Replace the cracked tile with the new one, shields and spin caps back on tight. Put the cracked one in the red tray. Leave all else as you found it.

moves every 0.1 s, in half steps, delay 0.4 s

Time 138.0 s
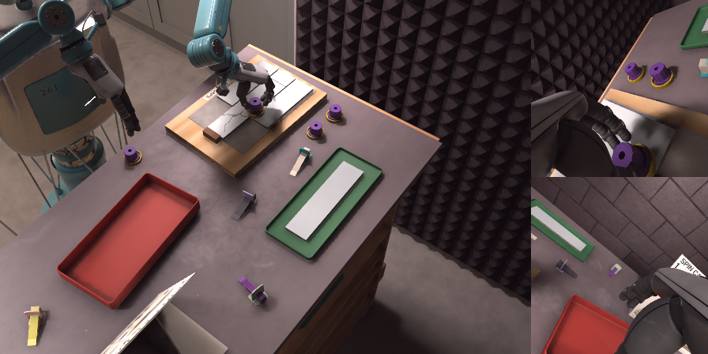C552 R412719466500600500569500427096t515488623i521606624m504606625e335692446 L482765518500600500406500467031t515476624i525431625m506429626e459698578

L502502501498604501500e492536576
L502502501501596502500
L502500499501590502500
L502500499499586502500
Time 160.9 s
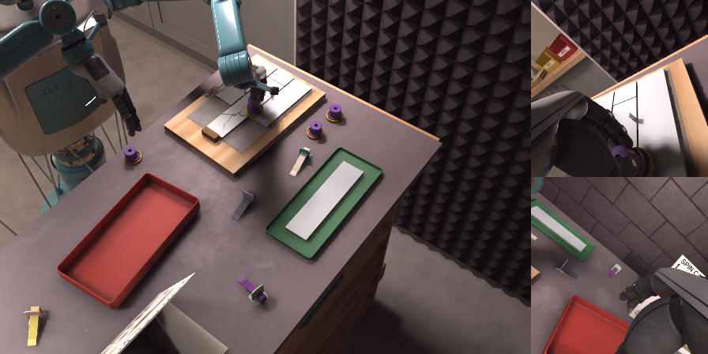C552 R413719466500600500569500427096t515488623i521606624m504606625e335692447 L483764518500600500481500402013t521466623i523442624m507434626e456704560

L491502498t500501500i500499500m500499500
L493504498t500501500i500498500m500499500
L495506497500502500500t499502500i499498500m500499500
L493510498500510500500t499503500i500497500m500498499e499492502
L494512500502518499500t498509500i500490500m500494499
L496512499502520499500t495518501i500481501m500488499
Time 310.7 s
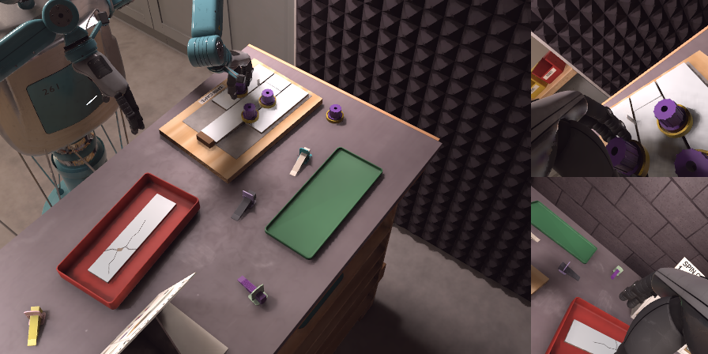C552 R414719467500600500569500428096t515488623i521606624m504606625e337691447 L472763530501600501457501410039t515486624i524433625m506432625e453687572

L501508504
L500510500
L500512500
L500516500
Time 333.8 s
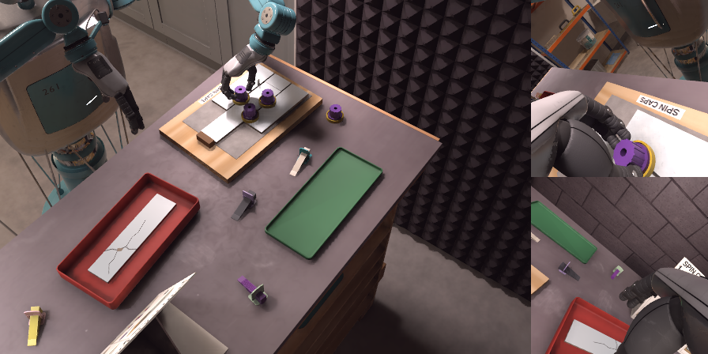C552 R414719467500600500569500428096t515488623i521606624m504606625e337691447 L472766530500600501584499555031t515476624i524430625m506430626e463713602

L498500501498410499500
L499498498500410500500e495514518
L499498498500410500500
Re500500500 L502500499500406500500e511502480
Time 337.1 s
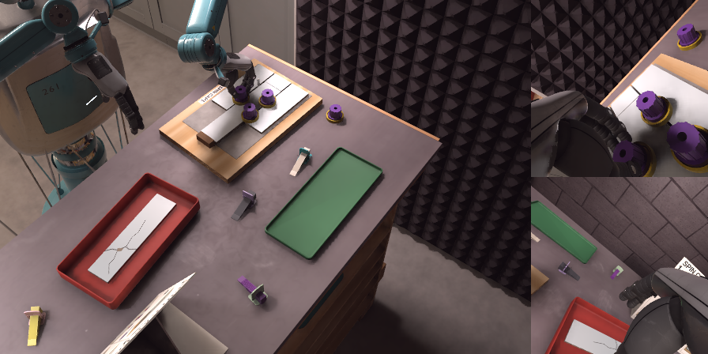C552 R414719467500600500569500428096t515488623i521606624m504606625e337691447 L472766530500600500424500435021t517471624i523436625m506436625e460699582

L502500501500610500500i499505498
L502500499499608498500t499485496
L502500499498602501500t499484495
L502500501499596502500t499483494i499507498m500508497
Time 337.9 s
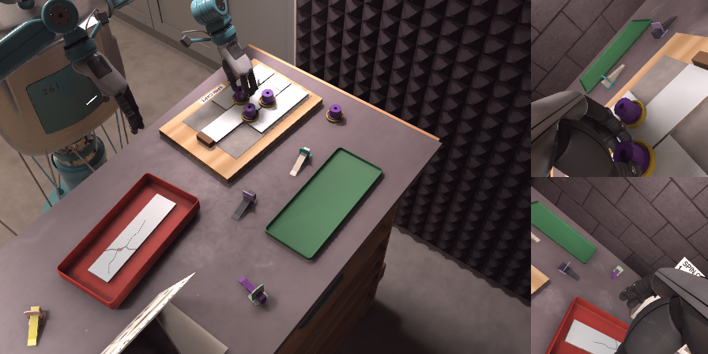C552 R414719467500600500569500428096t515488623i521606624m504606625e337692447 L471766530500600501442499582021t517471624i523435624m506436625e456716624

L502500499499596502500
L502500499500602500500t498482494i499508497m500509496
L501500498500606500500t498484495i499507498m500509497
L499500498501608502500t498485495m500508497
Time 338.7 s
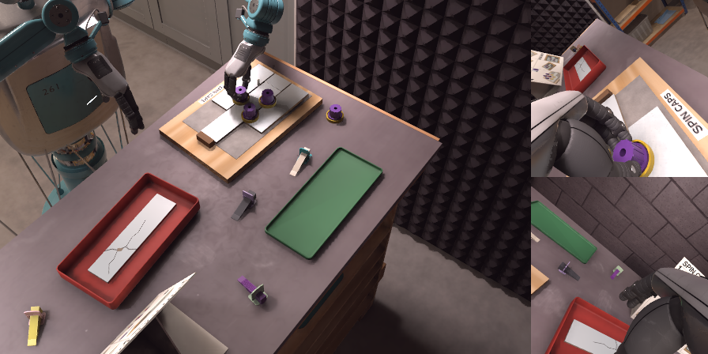C552 R414719467500600500569500428096t515488623i521606624m504606625e337691447 L472766530501600500566499575021t516471624i524435625m506435625e462716610

L499498498502608499500t497483495m500509497
L500500500502608499500e490490432
L501500502502596499500t491483494i499509497m500507497e487468448
L500498500500556500500t489485495i499508498
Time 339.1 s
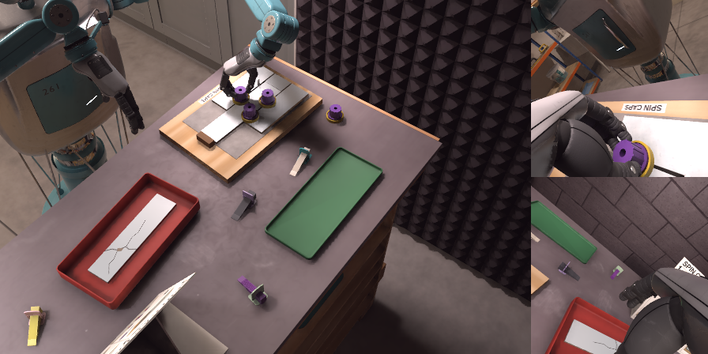C552 R414719467500600500569500428096t515488623i521606624m504606625e337691447 L472766530500600499600500505021t517471624i524435625m506435625e465715589

L499498498500520500500t486486495
hold
hold
Lt485488496i500506498m501507497
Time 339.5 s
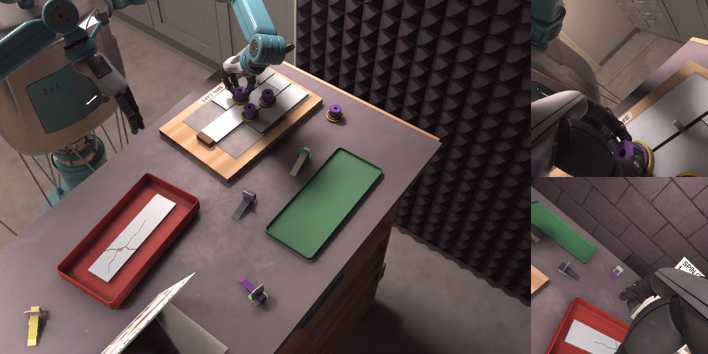C552 R414719467500600500569500428096t515488623i521606624m504606625e337691447 L472766530500600500576500435018t524469624i524436625m506436625e463712575

Lt492490497m501506498
Lt494495499i500503499m501503499
L500496500t499500500i499500500m500499500
L500494500t499501500i499499500
L500492500t498502500i500498500m500498500
L512480497t498502500i500498500m500498500e492476488
L526466495t499504500i500496500m500497500e484454473
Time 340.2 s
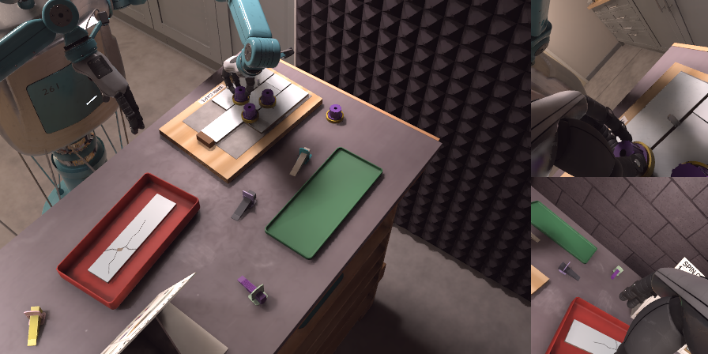C552 R414719467500600500569500428096t515488623i521606624m504606625e337691447 L472766530500600500571500429018t526469623i524435625m505436625e463711574

L538470493500486500500t495510501i500490500m500491499e484462465
L546484493500464500500t493515501i500487500m501487498e488486466
L546496493500436500500t493512500m501489499e498512473
L543500491502414499500t495508500m501495500e507534494
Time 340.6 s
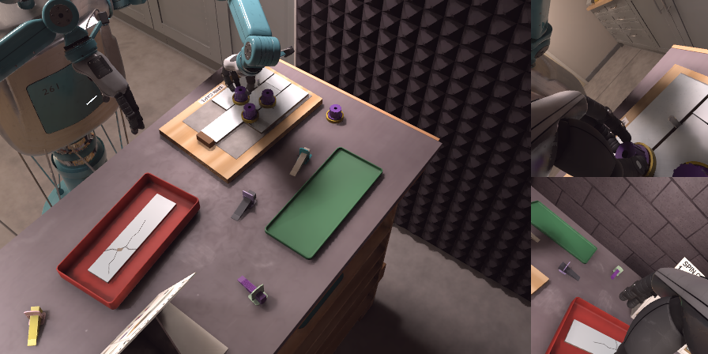C552 R414719467500600500569500428096t515488623i521606624m504606625e337692447 L473764530500600500570500429024t525471624i524432625m505432626e462709573

Re498496501 L541500492502402499500e515544514
L542502494500398500500
L541500496499398498500
L538504495500398500500t499500500
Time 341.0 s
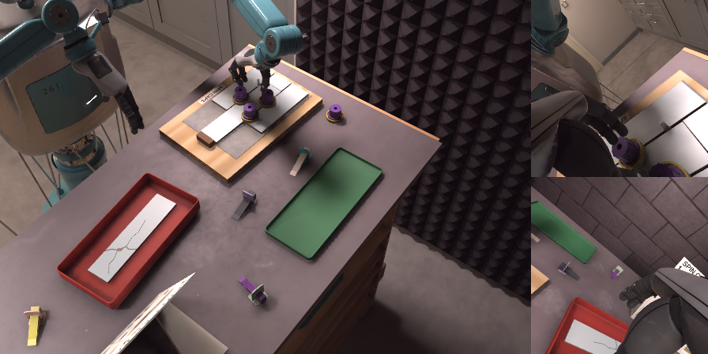C552 R414719467500600500569500428096t515488623i521606624m504606625e337692447 L483760528500600500590500457051t518485624i524419625m506418625e460708566

L541502492500398500500e515510585
L542500494499398498500
L540498494498398499500
L540498493498398499500
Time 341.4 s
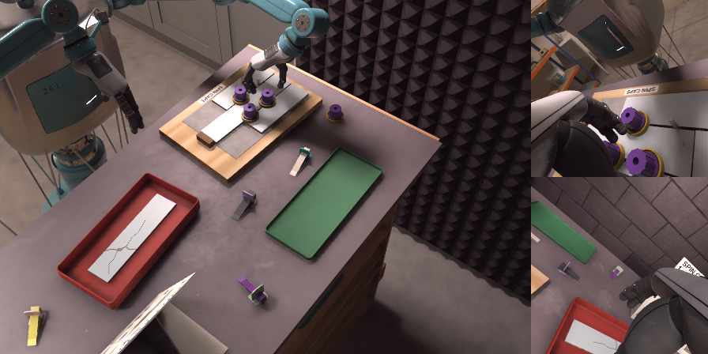C552 R414719468500600500569500428096t515488623i521606624m504606625e337691447 L490760527500600500598500521054t516488624i524419625m506419625e462712572

L540500493498398499500e491486582
L540500493499398498500e486482565
L538500493499400498500e485478548
L535500492499404496500e487468527
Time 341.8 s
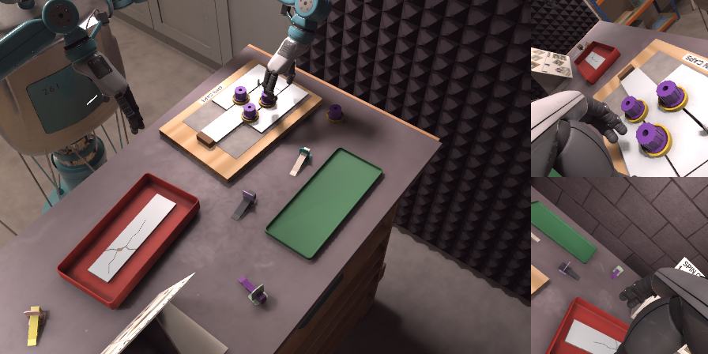C552 R414719467500600500569500428096t515488623i521606624m504606625e337691447 L499760525499600500556500583054t515488624i524419625m506419625e464713590

L541500490497422497500e493476504
L551500489497448497500e503494480
L569504488499472498500e514516454
L587504485502488499500
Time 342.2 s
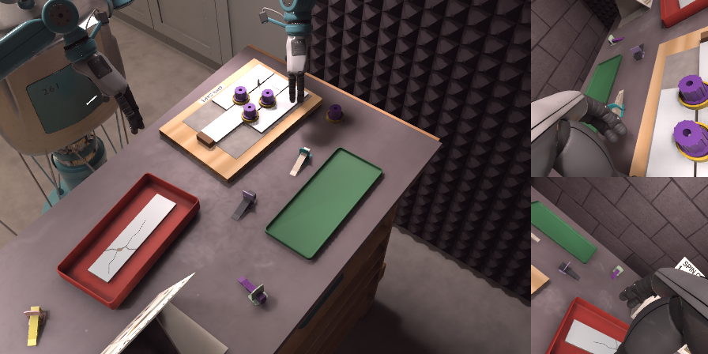C552 R414719467500600500569500428096t515488623i521606624m504606625e337691447 L508760524499600500484500599054t515488624i524419625m506419625e462710603

L583516484502498499500
L557532488
L532540495
L514526498
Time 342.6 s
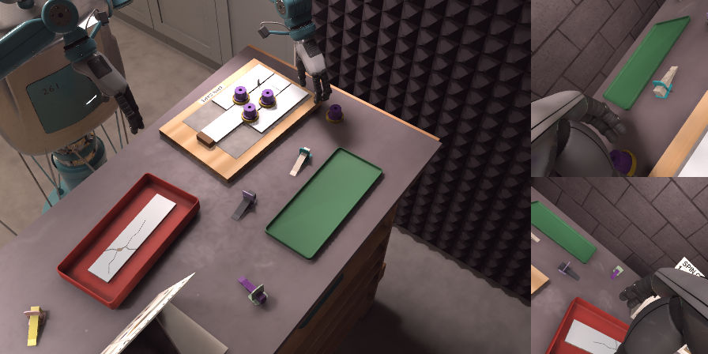C552 R414719467500600500569500428096t515488623i521606624m504606625e337691447 L520759522501600498444502583054t515488624i524419625m506419625e463708599

L504508499
hold
hold
L502516499
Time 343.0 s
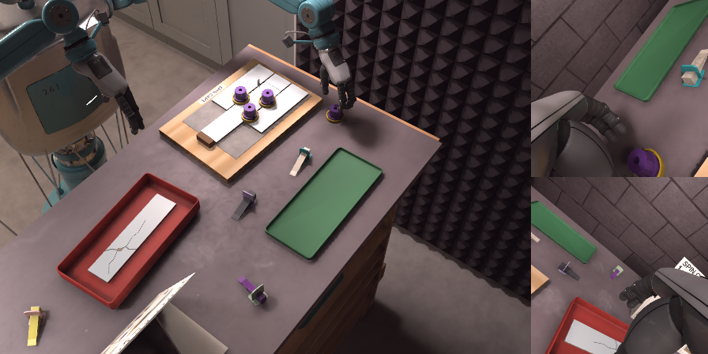C552 R414719467500600500569500428096t515488623i521606624m504606625e337691447 L532765519500600499443501582054t515488624i524419625m506419625e465715585

L503534497
L501544498
L499544498
L500538500
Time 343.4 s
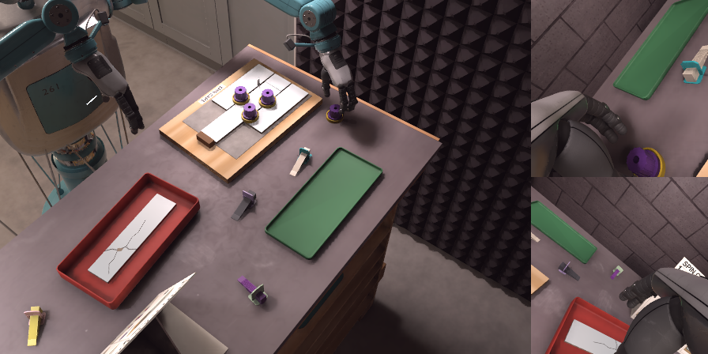C552 R414719467500600500569500428096t515488623i521606624m504606625e337691447 L533766519501600499444501583054t515488624i524419625m506419625e465716585

L500528500
L500516500
L500508500
hold
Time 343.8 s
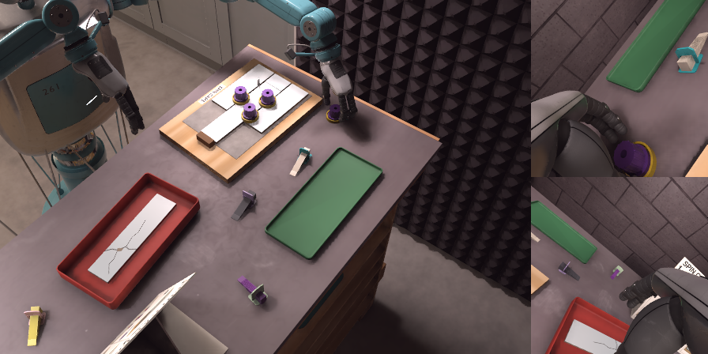C552 R414719467500600500569500428096t515488623i521606624m504606625e337691447 L533774519501600499444501583054t515488624i524419625m506419625e465720584

hold
Lt500497500i500503500m500502500
Lt500495500i500505500m500505500
L500504500
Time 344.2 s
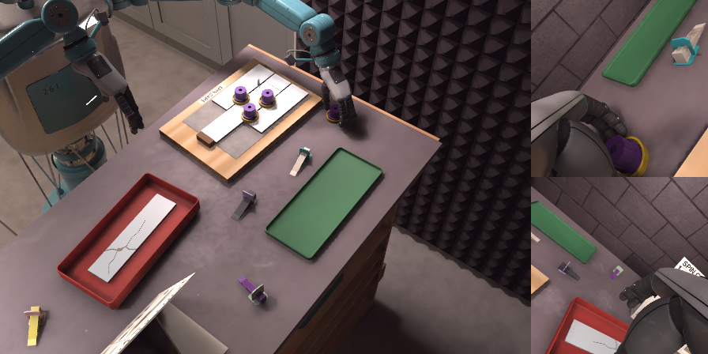C552 R414719467500600500569500428096t515488623i521606624m504606625e337691447 L533778519501600499444501583054t515488624i524419625m506419625e465722584

Lt500495500i500505500m500505500
Li500504500m500505500
Lt500495500i500504500m501505500
Lt500495500i500504500m501505500
Lt500495500i500504500m500505500
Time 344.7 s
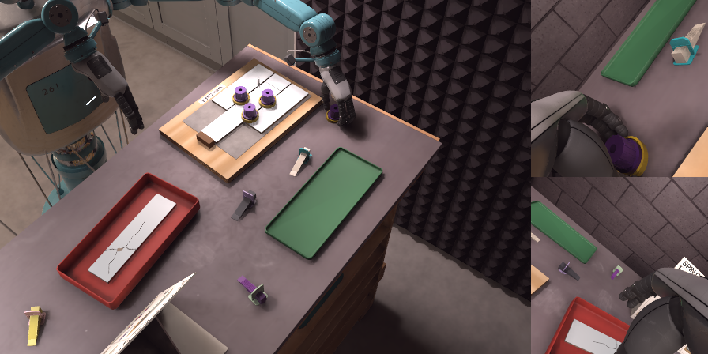C552 R414719467500600500569500428096t515488623i521606624m504606625e337691447 L533778519501600499444501583049t515487624i524423625m506423625e465722584

Lt500499500i500504500m499500500
Lt500498500i500499500m500501500
Lt501492499i500501500m500503499
Lt501487498i500503499m500505498
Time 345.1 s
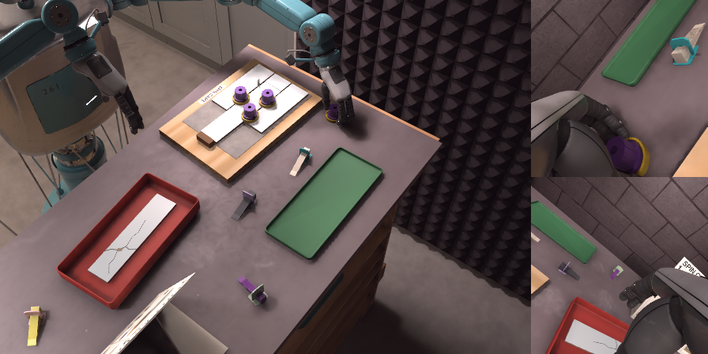C552 R414719467500600500569500428096t515488623i521606624m504606625e337691447 L533778519501600499444501583043t515486625i524428625m507428625e465721584

L500502500t501484498i499506499m500506498
L502486499
L502466499498498501500t501485498i499506499m500507498
L500446500498488501500e496462507
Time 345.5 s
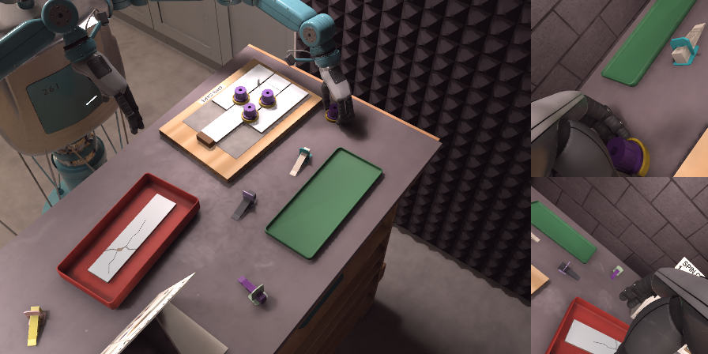C552 R414719467500600500569500428096t515488623i521606624m504606625e337691447 L533778519501600499444501583042t515486624i524429625m506429625e465722584

L496438501500474500500i500507499
L489440505502454499500
L480448510502438499500
L469458515500432500500e489452528
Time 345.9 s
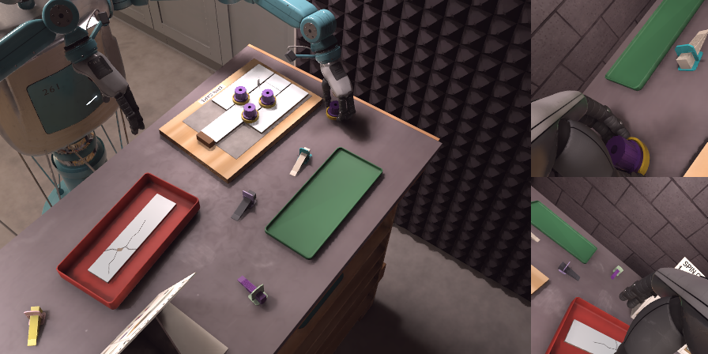C552 R414719467500600500569500428096t515488623i521606624m504606625e337691447 L533773519500600499442501582040t515484624i523429625m507429625e465720584

L454476522500430500500e493478533
L445492526499428498500e497496532
L436498529499420498500e501508518
L427496534500410500500e501504498
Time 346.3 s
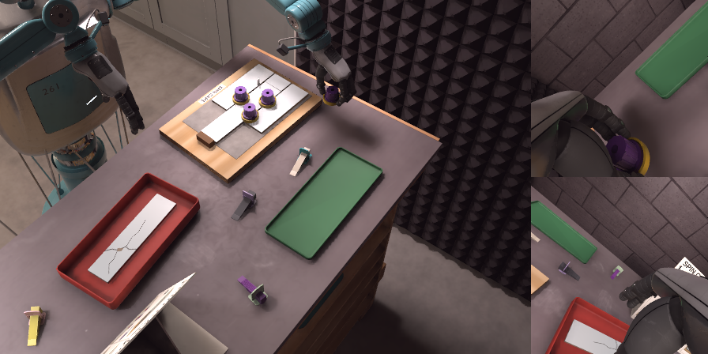C552 R414719467500600500569500428096t515488623i521606624m504606625e337691447 L530761520501600500417501556040t515484624i524429625m507429625e463707588

L419498536500404500500e498488478
L415500537501402502500e497484468
L415500537501402502500e495480462
L416502539503402503500e494480458
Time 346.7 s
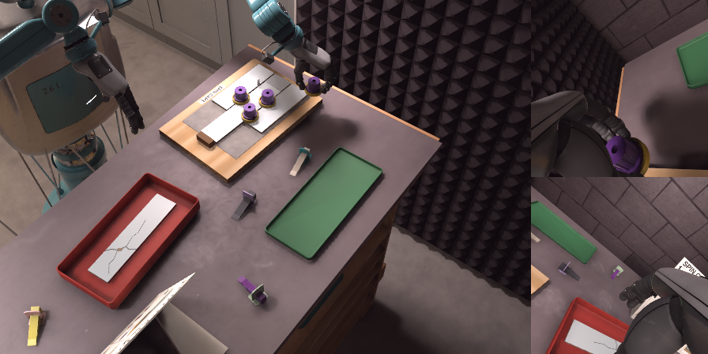C552 R414719467500600500569500428096t515488623i521606624m504606625e337691447 L518759526502600499400502503040t515484624i524429625m507429625e462705595

L417502537503404503500
L421506536503408503500e496492472
L436514529501428504500e495490485
L456520519501456504500
